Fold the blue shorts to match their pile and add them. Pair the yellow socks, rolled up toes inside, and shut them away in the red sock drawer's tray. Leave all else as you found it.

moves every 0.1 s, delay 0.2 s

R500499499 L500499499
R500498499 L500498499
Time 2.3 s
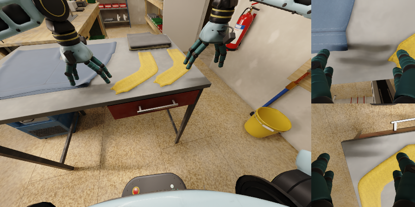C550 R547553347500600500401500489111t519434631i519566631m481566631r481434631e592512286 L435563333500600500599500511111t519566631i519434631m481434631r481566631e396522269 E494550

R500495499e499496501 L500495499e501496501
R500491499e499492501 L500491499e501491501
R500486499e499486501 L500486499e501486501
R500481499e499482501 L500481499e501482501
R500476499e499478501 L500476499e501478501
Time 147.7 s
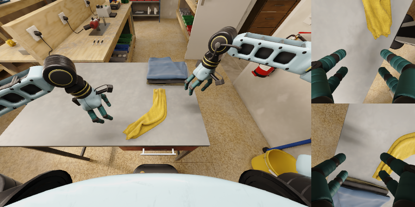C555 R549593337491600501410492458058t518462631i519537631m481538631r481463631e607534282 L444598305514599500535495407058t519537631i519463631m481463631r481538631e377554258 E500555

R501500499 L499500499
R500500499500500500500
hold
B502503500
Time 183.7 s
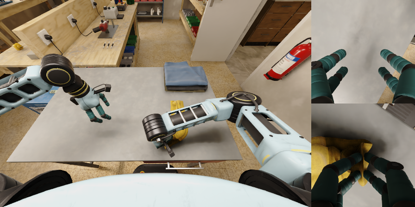C555 R509630286518598512417521449000t519491631i519508632m481507632r481490631e574575298 L443598305514599500535495406058t519537631i519463631m481463631r481538631e377555257 E500555

R507491503498500503500
R510486504497499504500
R513482506496499506500
R515480507495498508500
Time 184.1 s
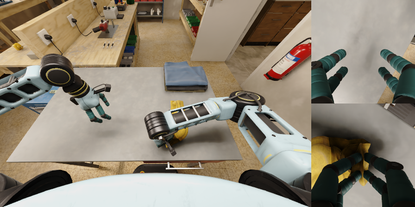C555 R511628286516598510416519448000t519491631i519508632m481507631r481490631e576574297 L443598305514599500535495406058t519537631i519463631m481463631r481538631e378554257 E500555

R516481509494497510500
R517484509493497512500
R516488508493497511500
R514491507493497510500
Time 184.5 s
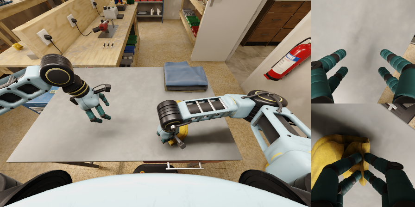C555 R515621289506600504417507445000t519492631i519508632m481507631r481490631e586571295 L443598305514599500535495406058t519537631i519463631m481463631r481538631e377554257 E500555

R511494505494497508500
R508496504496498506500
R506498502498499504500
R503499501
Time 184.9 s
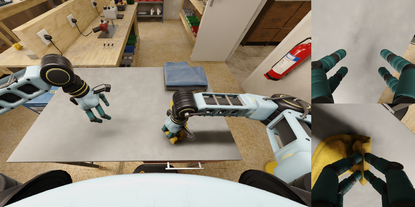C555 R519618291494600496419493442000t519492631i519508632m481507631r481491631e598569289 L443598305514599500535495406058t519537631i519463631m481463631r481538631e377554256 E500555

hold
hold
hold
hold
R502501500498499502500
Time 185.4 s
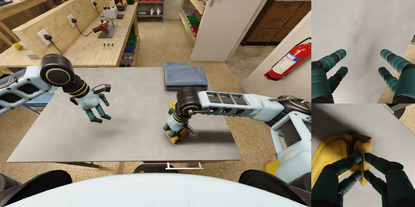C555 R520618292491599495419490442000t519492631i519508632m481507631r481491631e601568287 L443598305514599500535495406058t519537631i519463631m481463631r481538631e377554257 E500555

R504502501497499504500
R507504503495498506500
R509505504494497507500
R511507506493496510500
R513508508492496512500
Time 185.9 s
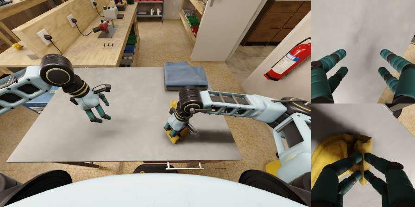C555 R521618293488599491420485441000t519492631i519508632m481507631r481491631e603568285 L443598305514599500535495406058t519537631i519463631m481463631r481538631e377554257 E500555

R516510511490494513500
R518511513489493513500
R518510514489492513500
R517510514490492512500
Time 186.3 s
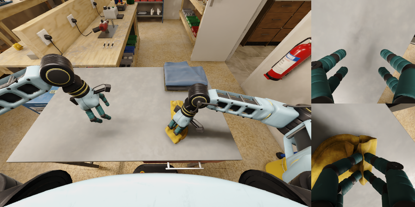C555 R526622296475594478428466439000t519492630i519508632m481507631r481491631e610569277 L443598305514599500535495406058t519537631i519463631m481463631r481538631e377554257 E500555

R515508512492492510500
R512507511493493507500
R510505508495494505500
R507503506496496504500
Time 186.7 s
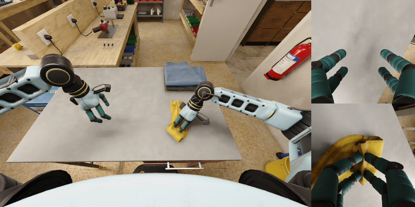C555 R530625300465587465439451438000t519492630i519508632m481507632r481491631e612570275 L443598305514599500535495406058t519537631i519463631m481463631r481538631e377554257 E500555

R505502503
R502500501499499501500
R501500499
hold
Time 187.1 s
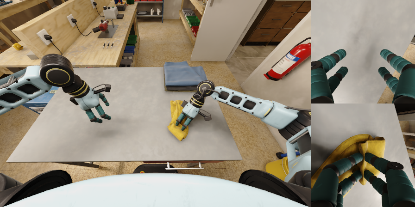C555 R533626303463583458445444438000t519492630i519508632m481507632r481491631e611571275 L443598305514599500535495406058t519537631i519463631m481463631r481538631e377554256 E500555

hold
hold
R500498499498500502500
R499496498496500504500
R498494497493500507500
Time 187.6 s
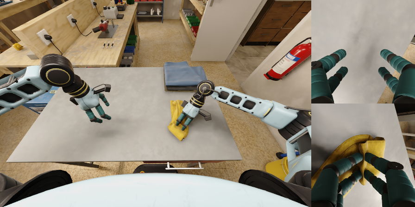C555 R533626303463583458445444438000t519492630i519508632m481507632r481491631e611571275 L443598305514599500535495406058t519537631i519463631m481463631r481538631e377554257 E500555

R497493496490500509500
R498492497487500511500
R499493497486500513500
R500495498486500513500
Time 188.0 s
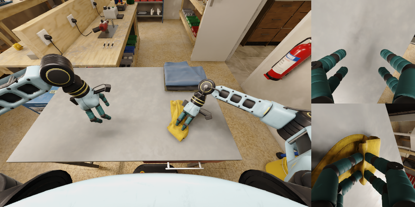C555 R532624302456575451450434443000t519492630i519508632m481507632r481491631e610572275 L443598305514599500535495406058t519537631i519463631m481463631r481538631e377554257 E500555

R500496499487500512500
R500498499490500509500
R500499499493500507500
R500500499496500504500
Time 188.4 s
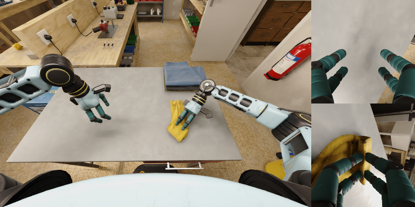C555 R532622301446557439462418457000t519493630i519509632m481507632r481491631e608575276 L443598305514599500535495406058t519537631i519463631m481463631r481538631e377554256 E500555

Ri500458466
hold
hold
hold
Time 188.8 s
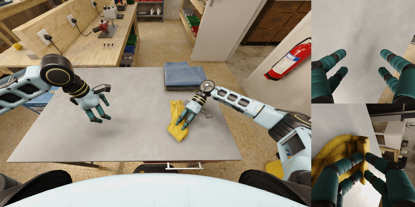C555 R532622301444553437465415460000t519493630i519509632m481507632r481491631e608576276 L443598305514599500535495406058t519537631i519463631m481463631r481538631e377554256 E500555

hold
hold
hold
hold
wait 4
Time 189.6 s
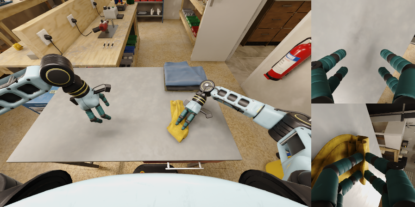C555 R532622301444553437465415460000t519493630i519509632m481507632r481491631e608576276 L443598305514599500535495406058t519537631i519463631m481463631r481538631e377554256 E500555

hold
hold
hold
hold
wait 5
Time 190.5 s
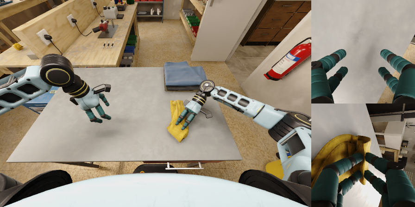C555 R532622301444553437465415460000t519493630i519509632m481507632r481491631e608576276 L443598305514599500535495406058t519537631i519463631m481463631r481538631e377554256 E500555

hold
hold
hold
hold
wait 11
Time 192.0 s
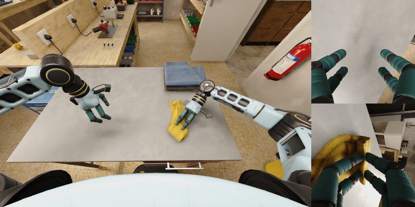C555 R532622301444553437465415460000t519493630i519509632m481507632r481491631e608576276 L443598305514599500535495406058t519537631i519463631m481463631r481538631e377554256 E500555

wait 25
R499499498
R498499496
R497500495
R496500494
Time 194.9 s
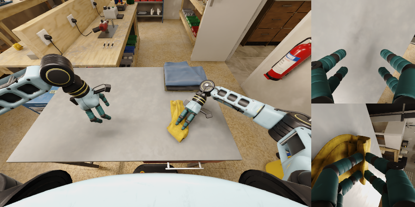C555 R532622301444553437465415460000t519493630i519509632m481507632r481491631e608576276 L443598305514599500535495406058t519537631i519463631m481463631r481538631e377554256 E500555

R496501494
R496501494
R498504496501500499500
R500507499502500498500
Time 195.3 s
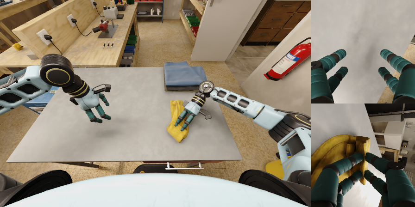C555 R530622299444553437465415460000t519493630i519509632m481507632r481491631e608577275 L443598305514599500535495406058t519537631i519463631m481463631r481538631e377554256 E500555

R503508502503500497500
R505507504504500497500
R507505506504500497500
R508503508505500496500
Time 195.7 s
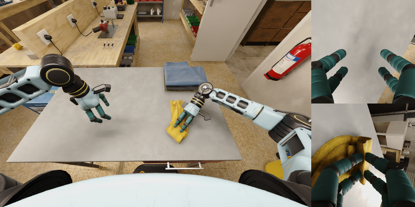C555 R530624299445555437463417459000t519493630i519509632m481507632r481491631e608577275 L443598305514599500535495406058t519537631i519463631m481463631r481538631e377554257 E500555

R508502508505500496500
R507501507505500496500
R506501505504500496500
R505500504504500497500
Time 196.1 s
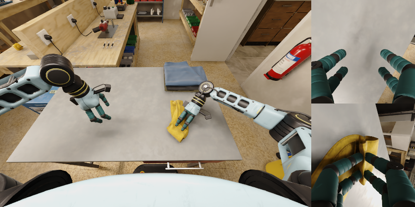C555 R533625302447561441460421454000t519493630i519509632m481507632r481491631e608576276 L443598305514599500535495406058t519537631i519463631m481463631r481538631e377554256 E500555

R504500503503500497500
R503500502502500498500
R502500501
hold
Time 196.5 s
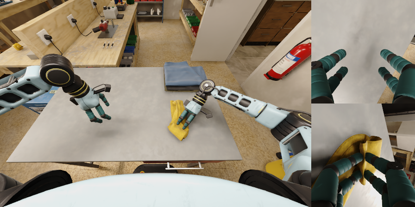C555 R535626304450566444457425451000t519493630i519509632m481507632r481491631e609575276 L443598305514599500535495406058t519537631i519463631m481463631r481538631e377554256 E500555

hold
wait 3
R498498497502501499500
R496496496503501498500
R494494494504503497500
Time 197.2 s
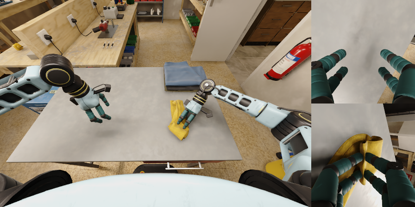C555 R535626305451567444456425450000t519493630i519509632m481507632r481491631e609575276 L443598305514599500535495406058t519537631i519463631m481463631r481538631e377554256 E500555

R492492492504504496500
R491491489505505494500
R488490488506506493500
R485492486508507492500
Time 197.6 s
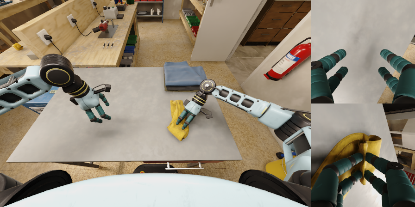C555 R533624303451571448452429448000t519493630i519509632m481507632r481491631e610573275 L443598305514599500535495406058t519537631i519463631m481463631r481538631e377554256 E500555

R483493485508508492500
R482496483508509491500
R483497483508509491500
R483498484507509491500
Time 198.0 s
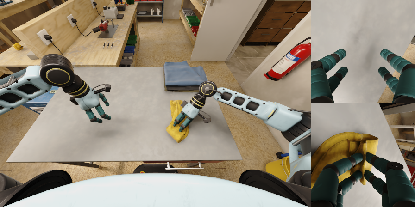C555 R528622299455579459441439447000t519493630i519508632m481507632r481491631e612571273 L443598305514599500535495406058t519537631i519463631m481463631r481538631e377554257 E500555

R482499485507508492500e496497507
R483501486506506493500
R483503487505505494500
R485505489503504495500
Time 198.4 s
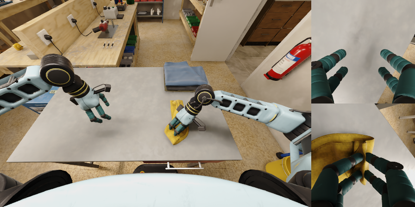C555 R522622294460587471429451449000t519493630i519508632m481507632r481491631e612570274 L443598305514599500535495406058t519537631i519463631m481463631r481538631e377554257 E500555

R488505490502503496500
R493503494
hold
R499500498501500500500
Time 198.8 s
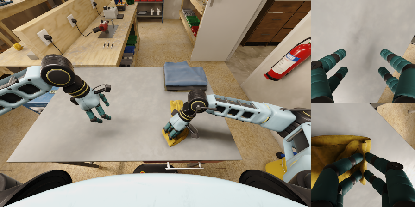C555 R517624290465591478423459451000t519493630i519508632m481507632r481491631e608572278 L443598305514599500535495406058t519537631i519463631m481463631r481538631e377555257 E500555

R500500499
hold
hold
R503499500501500499500t500525484i500459467m500462469r500538471
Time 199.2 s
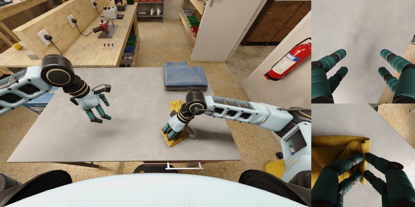C555 R516624290466591478423459451000t519493630i519508632m481507632r481491631e608572279 L443598305514599500535495406058t519537631i519463631m481463631r481538631e377555257 E500555

R505498501501500497500t500514492i500472481m500475482r500525484
R507497503502500496500t500494499i500499495m500501496r500500497
R507497503503500496500t500481501i500518499m500519499r500482500
R508497504503500496500t500479502i500522500m500522500r500479501
R508498503503500496500t500483501i500520501m500520501r500481501
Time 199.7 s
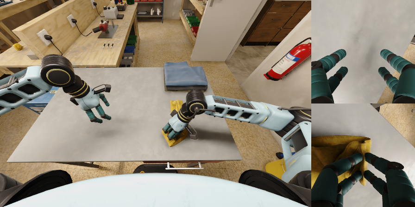C555 R517623290468592479422462450001t519491629i519508631m481508631r481491630e608571279 L443598305514599500535495406058t519537631i519463631m481463631r481538631e377555257 E500555

R508498504503500496500t500494500i500509500m500509500r500492500
R507498503503500495500i500502500m500502500r500498500
R507498503502500495500t500501500
R507498503502500496500
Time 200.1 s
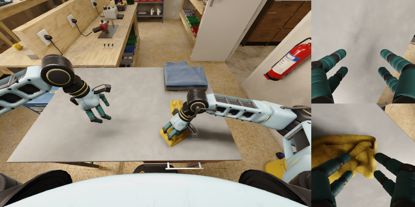C555 R520623292472595483421467449042t519470631i519529631m481529631r481471631e609570279 L443598305514599500535495406058t519537631i519463631m481463631r481538631e377555257 E500555

R508498503503500496500
R508498503503500496500
R507498503503500496500
R507498503502500496500
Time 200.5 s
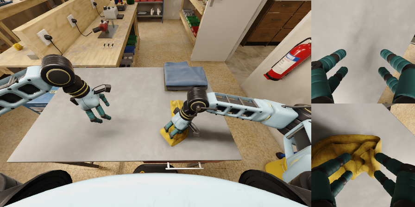C555 R523622293477596486419473448041t519471631i519528631m481528631r481472631e609569279 L443598305514599500535495406058t519537631i519463631m481463631r481538631e377555257 E500555

R504496502503500496500
R502493500503500496500
R499489498503500495500
R498487497503500494500
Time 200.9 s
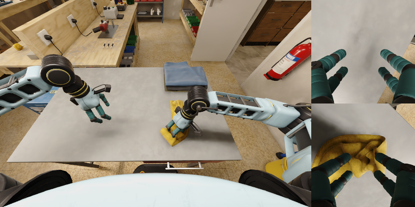C555 R525621295483598489418480447041t519471631i519528631m481528631r481472631e608567280 L443598305514599500535495406058t519537631i519463631m481463631r481538631e377555257 E500555

R497487498503500494500
R498489498503500495500
hold
hold
